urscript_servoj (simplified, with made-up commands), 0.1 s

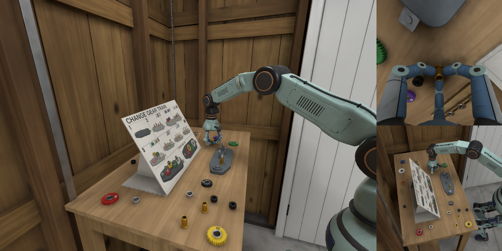R joints 15 46 58 3 65 -48, 606 -164 9, 0 0 -100, 85 53 0, 16, tips 0 -16 132, 13 8 133, -14 8 132. Torso joints 155. Base. Camera 84 626 404, 63 -72 -29, -76 -65 -2
servoj([0.2579, 0.8044, 1.0145, 0.0528, 1.1308, -0.8321])
rq_move(227)
set_thumb([0.000, -0.016, 0.132])
set_index([0.013, 0.008, 0.133])
set_middle([-0.014, 0.008, 0.132])
set_torso([0.155])
set_base([0.000, 0.000, 0.0000])

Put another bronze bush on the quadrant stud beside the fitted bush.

rq_move(238)
set_thumb([0.000, -0.014, 0.132])
set_index([0.011, 0.007, 0.132])
set_middle([-0.010, 0.006, 0.132])
